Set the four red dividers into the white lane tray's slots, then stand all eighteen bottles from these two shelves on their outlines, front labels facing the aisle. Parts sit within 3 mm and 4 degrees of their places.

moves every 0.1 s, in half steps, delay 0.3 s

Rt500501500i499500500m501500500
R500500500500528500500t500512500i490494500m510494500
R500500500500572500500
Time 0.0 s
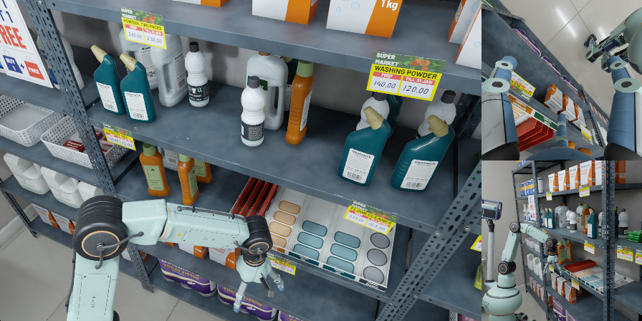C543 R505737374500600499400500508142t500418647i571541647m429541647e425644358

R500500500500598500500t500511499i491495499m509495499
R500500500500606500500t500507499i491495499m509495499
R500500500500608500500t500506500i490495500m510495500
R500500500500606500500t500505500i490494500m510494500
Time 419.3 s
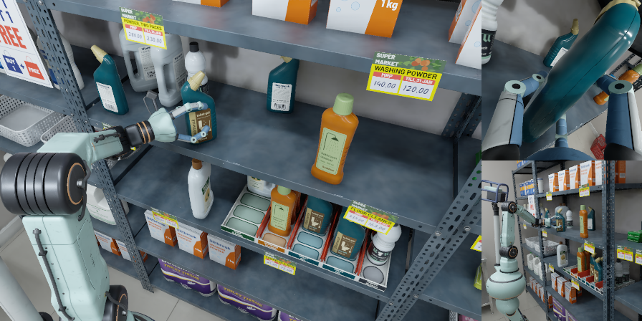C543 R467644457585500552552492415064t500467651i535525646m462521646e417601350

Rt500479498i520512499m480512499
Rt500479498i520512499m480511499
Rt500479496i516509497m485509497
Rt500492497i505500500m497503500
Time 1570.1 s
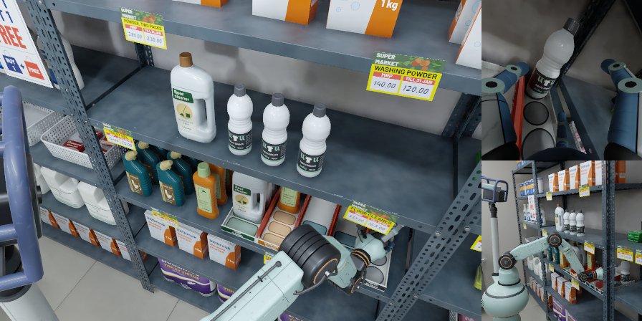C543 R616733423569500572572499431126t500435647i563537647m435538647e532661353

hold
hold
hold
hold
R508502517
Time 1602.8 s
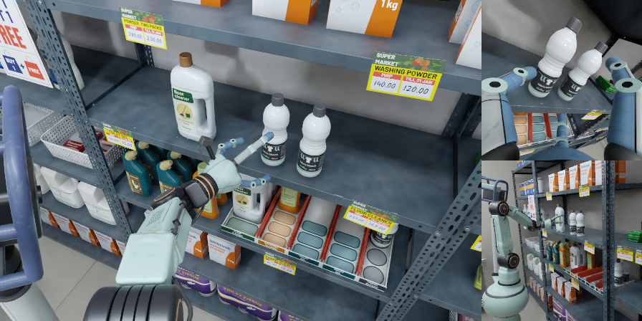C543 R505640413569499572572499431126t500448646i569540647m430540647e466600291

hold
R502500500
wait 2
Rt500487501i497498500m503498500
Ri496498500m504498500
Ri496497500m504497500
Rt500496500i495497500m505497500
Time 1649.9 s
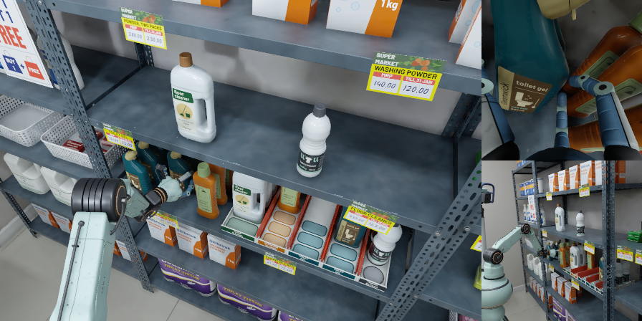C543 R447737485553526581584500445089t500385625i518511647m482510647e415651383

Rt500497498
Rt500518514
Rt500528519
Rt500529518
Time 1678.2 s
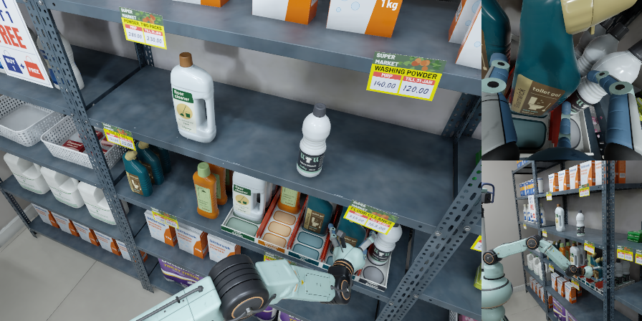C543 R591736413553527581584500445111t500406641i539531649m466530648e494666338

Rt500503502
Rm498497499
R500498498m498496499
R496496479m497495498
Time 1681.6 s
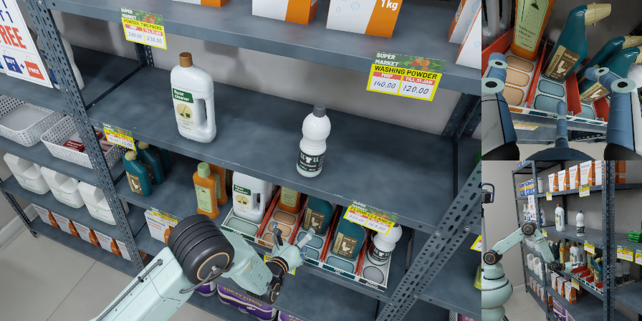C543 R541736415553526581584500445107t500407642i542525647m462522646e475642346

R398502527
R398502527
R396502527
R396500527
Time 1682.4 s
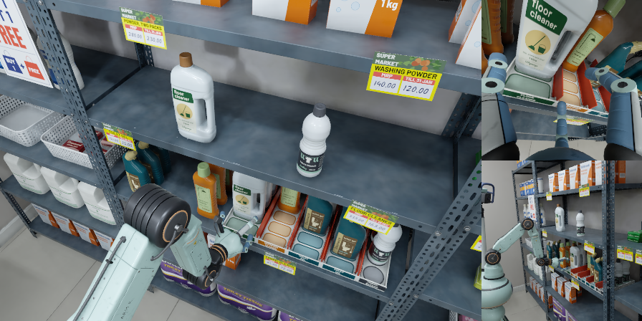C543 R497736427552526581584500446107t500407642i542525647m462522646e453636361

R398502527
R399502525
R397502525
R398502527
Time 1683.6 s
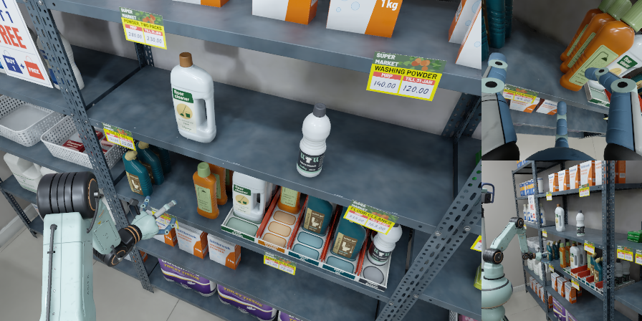C543 R429737445552526581584501446107t500407642i542525647m462522646e403637374

R406500536
R413502539
R441502540
R466500536
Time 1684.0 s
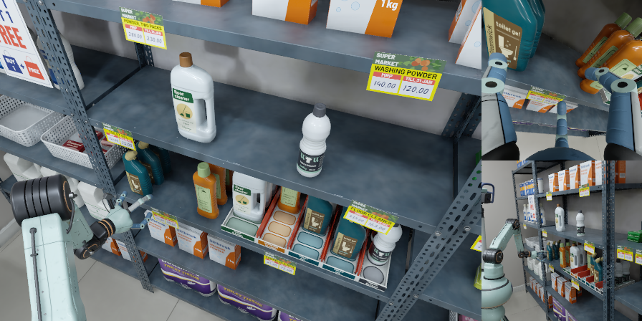C543 R407737452552526581584501446107t500407642i542525647m462522646e389641373

R488500521
R497500506
hold
hold
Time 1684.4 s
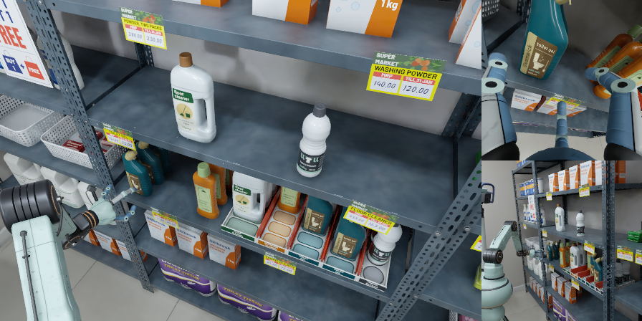C543 R393737461552526581584501446107t500407642i542525647m462522646e382646374

Rt500502501i491494500m508495500
Rt500488491i488492501m511494501
Rt500480484i488492501m511494501
R500500500500500498500t500482486i488493500m512493500
Ri487493499m511494499
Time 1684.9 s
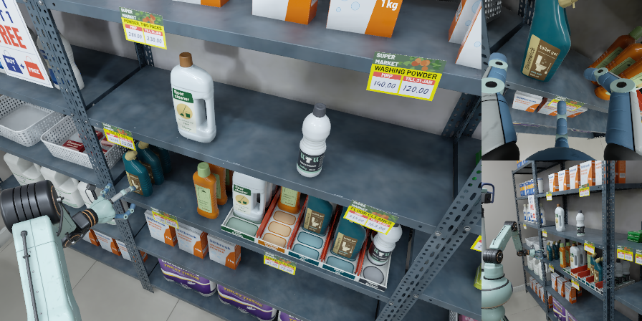C543 R392737462552526582584501446102t500407642i538523647m466520647e382646374

Rt500496497i489494499
Rt500496497
hold
Rt500499499
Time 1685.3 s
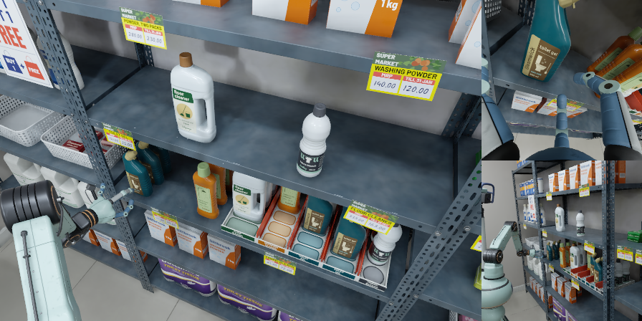C543 R392737462552526582584500446093t500388627i523514647m479512647e382646374

Rt500501501
hold
Rt500501500
R502500502
R508500517t500499499
R519500532500502500500
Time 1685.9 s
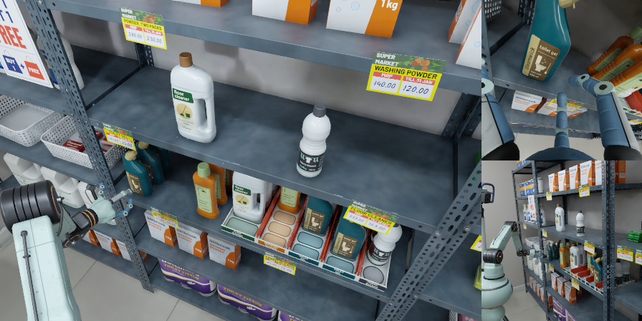C543 R392737462552526582584500446088t500386625i518511647m482511646e382646374

R525500545
R529498551500502502500
R529500549
R527498547
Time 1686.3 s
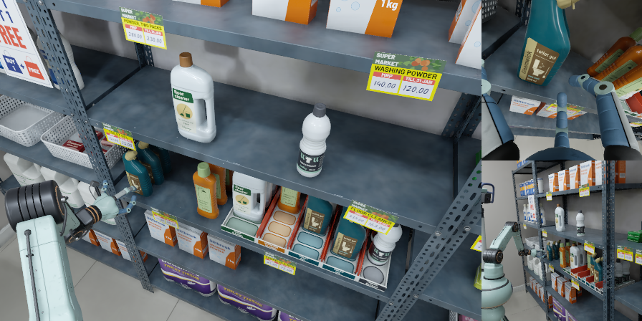C543 R395737466553526581584500446089t500385625i518511647m482511646e383647375

R525500543
R524500537
R523500533
R519498526
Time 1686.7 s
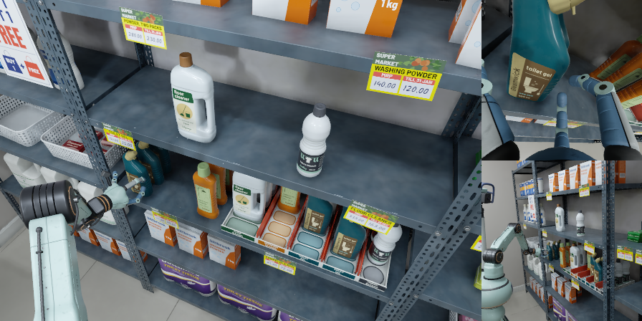C543 R402737477553526581583501445089t500385624i518511647m482511646e388651379

R510500515
R502500504
hold
hold
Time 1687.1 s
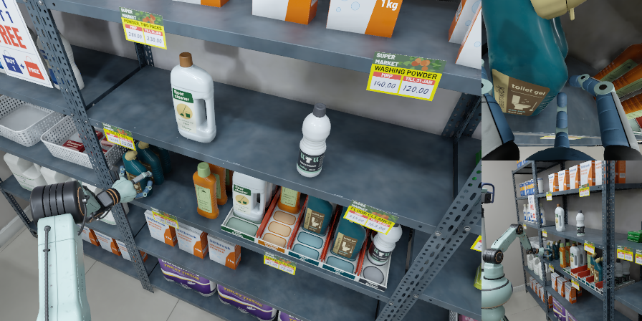C543 R406737483553526581583501445089t500385624i518511647m482511646e391654381

Rt500518515
Rt500531521
hold
Rt500530513
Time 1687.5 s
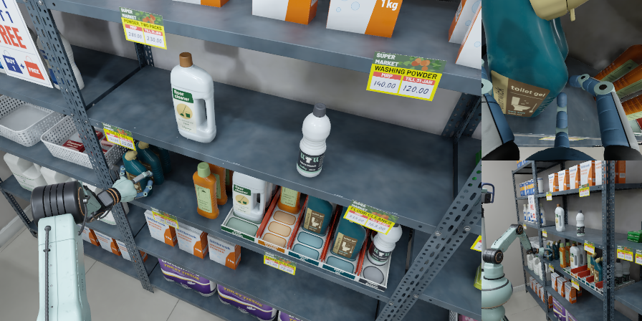C543 R406737484553526581583501445089t500385624i518511647m482511646e391654381

Rt500531510i499498500m500495500
Rt500534509i499494499m499490500
Rt500535507i498488497m499482498
Rt500536505i497480494m504480495
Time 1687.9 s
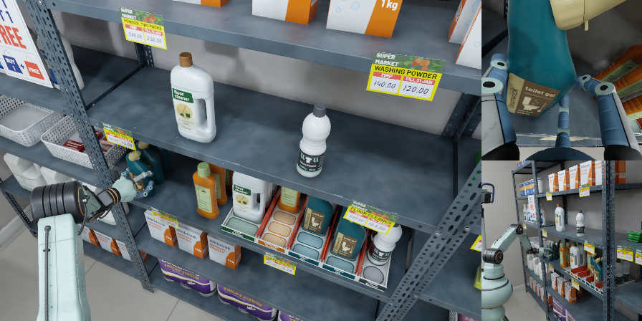C543 R406737484553526581584501445075t500411643i519515647m482517647e391654381

Rt500537504i494479493m507478493
Rt500537504i492477492
hold
hold
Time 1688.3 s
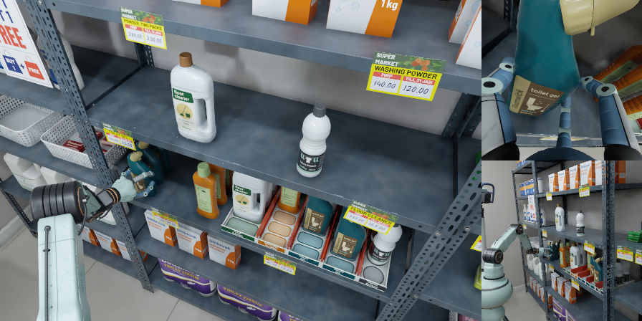C543 R406737484553526581584501445074t500420645i519519648m482521648e391654381

R502498500
R500494500
R500488500
R500480500
R500472502500500498500
R498472502498500500500
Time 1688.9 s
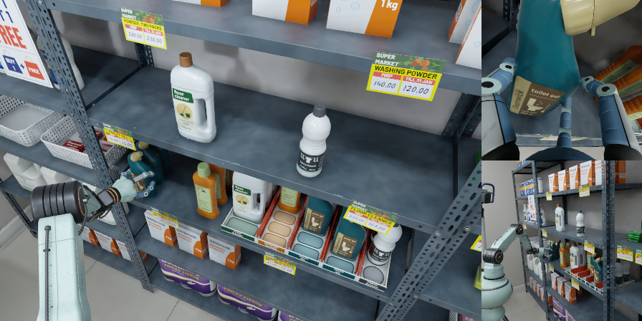C543 R406737484553526581583501445073t500421645i519519648m482521648e391654381

R498478500
hold
hold
hold
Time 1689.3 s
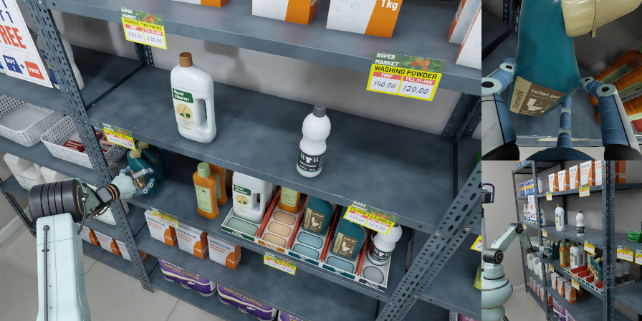C543 R406732484553527580583499445073t500422645i518520648m481521648e392651380

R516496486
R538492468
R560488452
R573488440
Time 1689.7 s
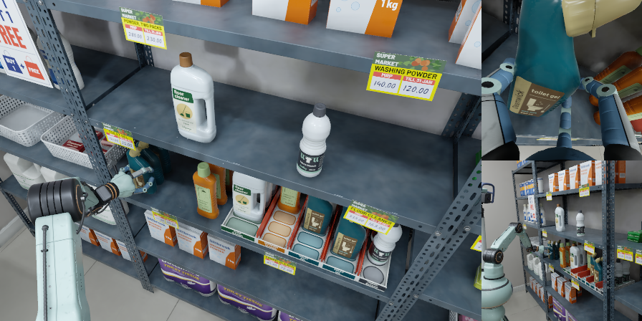C543 R406731484553527580584499445073t500422645i518520648m481521648e392650379

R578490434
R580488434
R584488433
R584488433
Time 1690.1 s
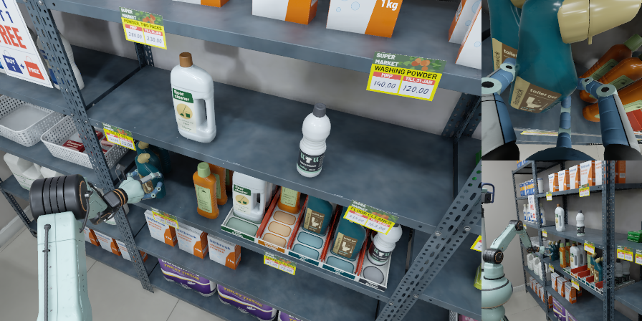C543 R416730476553527581584499445072t500422645i517520648m482520648e398642376

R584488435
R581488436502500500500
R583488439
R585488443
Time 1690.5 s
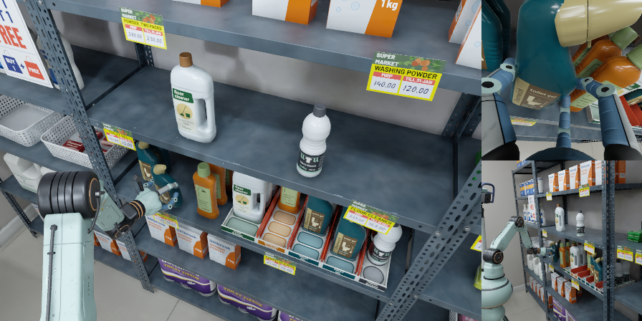C543 R436728460553527581584499446071t500422645i517520648m482519648e409633371

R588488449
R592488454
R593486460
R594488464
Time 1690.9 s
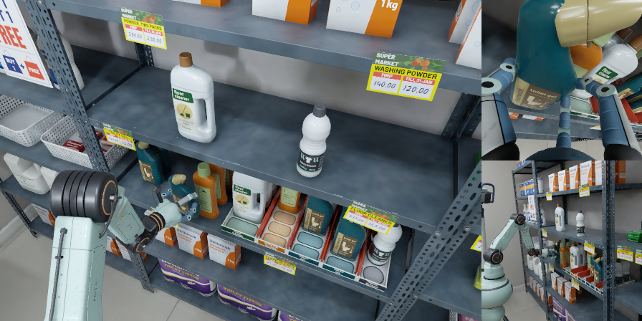C543 R454725446552527581584500446071t500422645i517520648m482519648e421628365

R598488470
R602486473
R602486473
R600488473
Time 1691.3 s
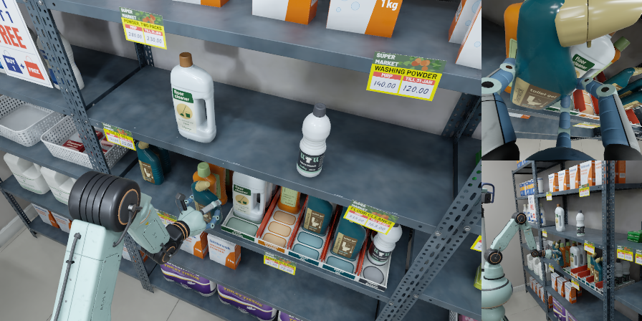C543 R475723437552527581584499446071t500422645i517520648m482519648e433625359

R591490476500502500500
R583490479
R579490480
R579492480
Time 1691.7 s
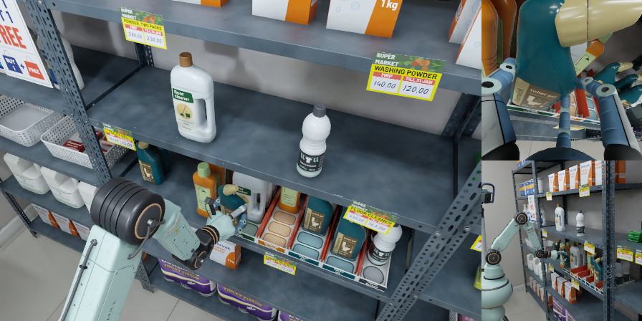C543 R494721432552527581584499446071t500422645i517520648m482519648e446624353

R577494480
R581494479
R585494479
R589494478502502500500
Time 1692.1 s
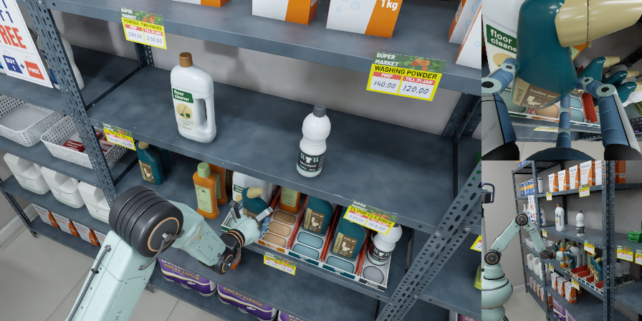C543 R515719426553527580584499445071t500422645i517520648m482519648e454625348

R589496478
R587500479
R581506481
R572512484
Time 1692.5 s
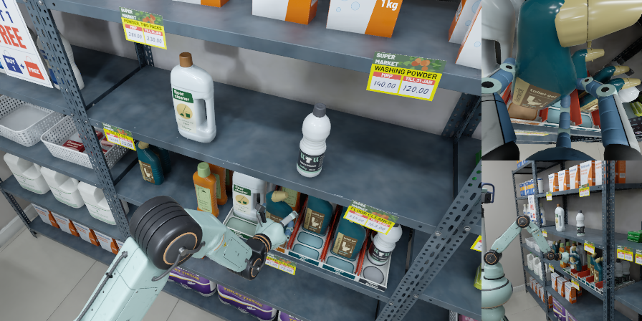C543 R534719422553527580583498445071t500422645i517520648m482519648e463629344

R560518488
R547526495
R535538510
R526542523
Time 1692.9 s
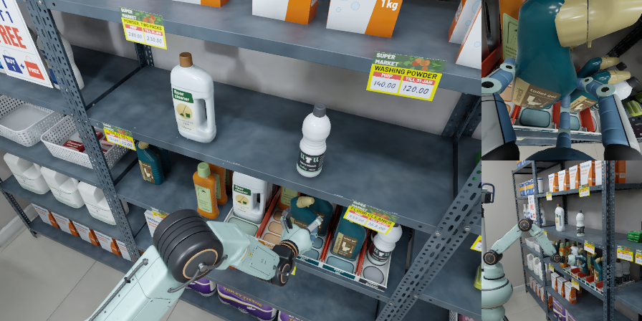C543 R552721418554527580583498445071t500422645i517520648m482519648e473635342

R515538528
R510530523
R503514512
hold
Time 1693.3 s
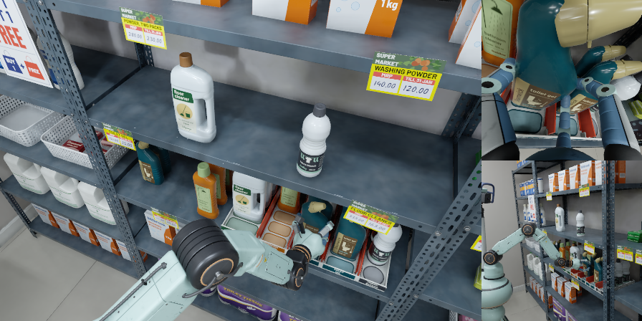C543 R561728420554527580583498444071t500422645i517520648m482519648e479644344

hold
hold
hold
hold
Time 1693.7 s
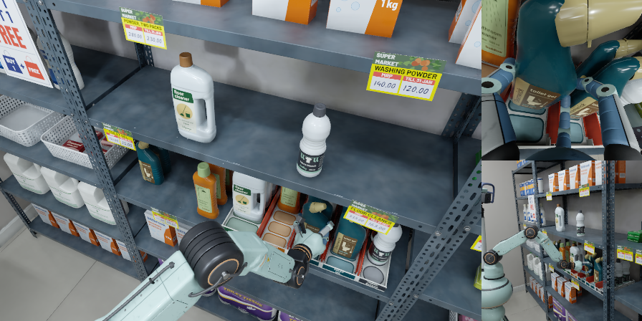C543 R563733423554527580583498444071t500422645i517520648m482519648e481649346

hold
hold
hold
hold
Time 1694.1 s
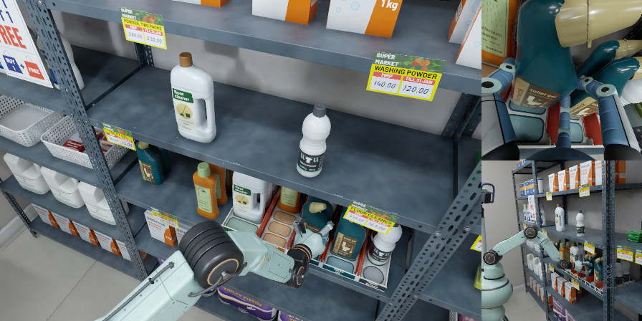C543 R563733423554527580583498444071t500422645i517520648m482519648e481649346

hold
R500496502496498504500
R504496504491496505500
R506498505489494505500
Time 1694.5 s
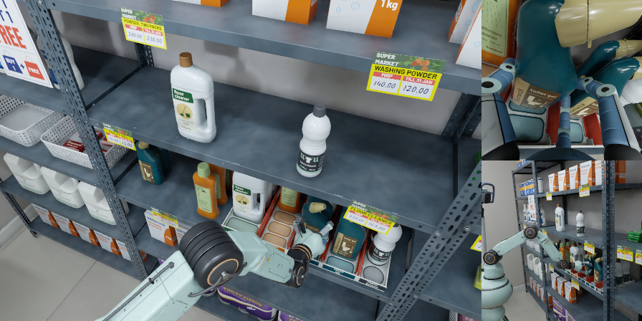C543 R563733423554527580583498444071t500422645i517520648m482519648e481649346

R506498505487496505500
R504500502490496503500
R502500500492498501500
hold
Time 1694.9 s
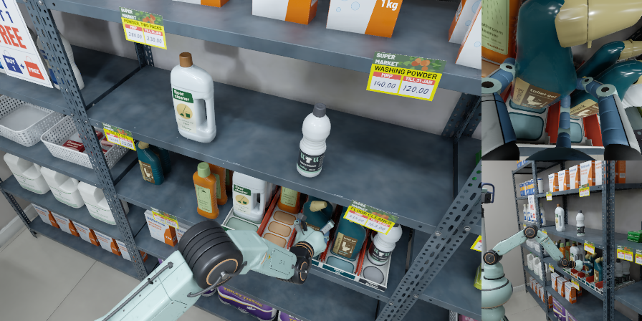C543 R563733424551533579585497447071t500422645i517520648m482519648e481648346

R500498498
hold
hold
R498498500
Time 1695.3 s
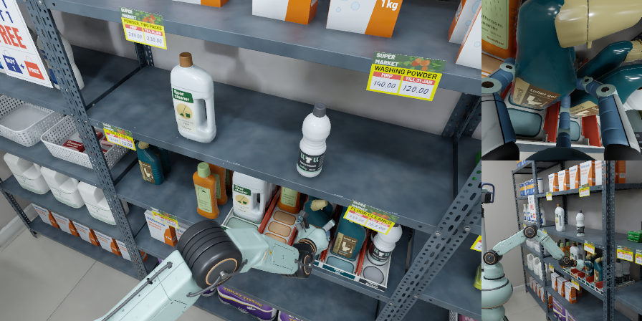C543 R564734424550539577585494448071t500422645i517520648m482519648e480647346

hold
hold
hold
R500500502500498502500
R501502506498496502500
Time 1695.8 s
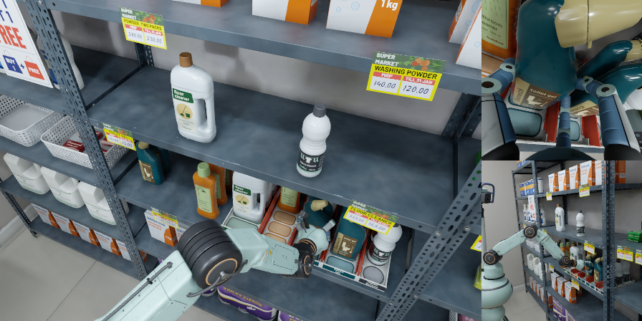C543 R564734424550539577585494448071t500422645i517520648m482519648e480647345

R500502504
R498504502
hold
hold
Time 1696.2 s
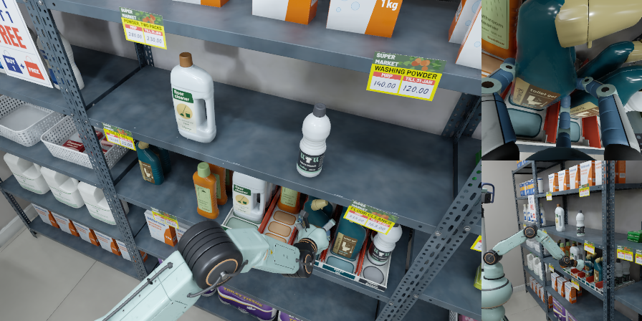C543 R564734425549540578586494449071t500422645i517520648m482519648e481648346

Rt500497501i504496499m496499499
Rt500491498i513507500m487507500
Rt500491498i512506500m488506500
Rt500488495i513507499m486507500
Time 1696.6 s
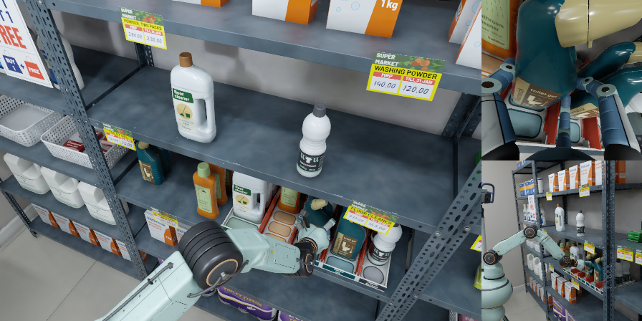C543 R564734425548540578586495449071t500422645i518520648m482519648e481648346

R500502500t500490496i514507499m490506500
R500502500i509501499m493501500
Rt500495498i504497500m496497500
Rt500496498i500494500
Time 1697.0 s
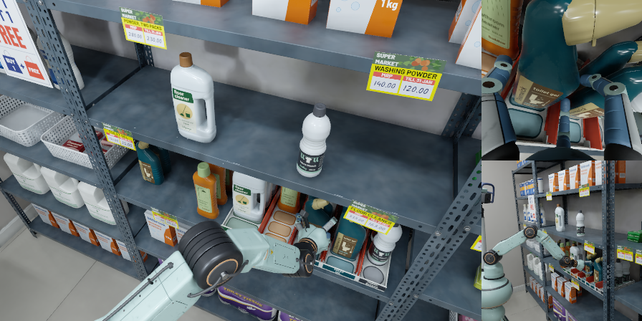C543 R564734425548540578586495450094t500412643i529526647m471524647e481648346

Rt500498499i499495500m498496499
hold
Rt500501501i500498500
Rt500502501
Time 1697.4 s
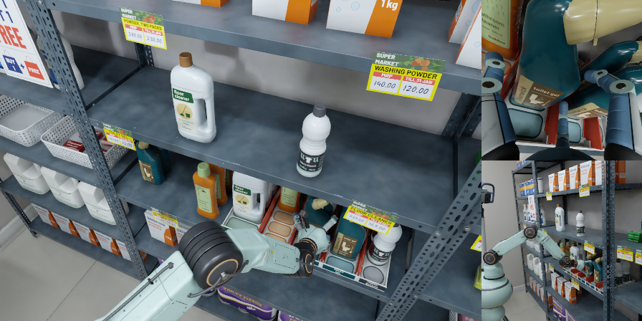C543 R564735425548540578586494450108t500403639i538525647m464524647e481648346

R498500496
R492500477
R485500456
R473500435502500500500
R464502422504502498500
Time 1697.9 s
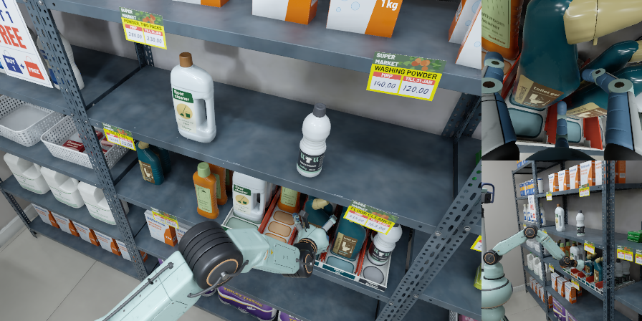C543 R564735425548540578586494450106t500404640i538522647m463522646e481648346

R467502432512504497500
R475504449517504496500t500499500
R487504470517504496500
R495502487514504498500
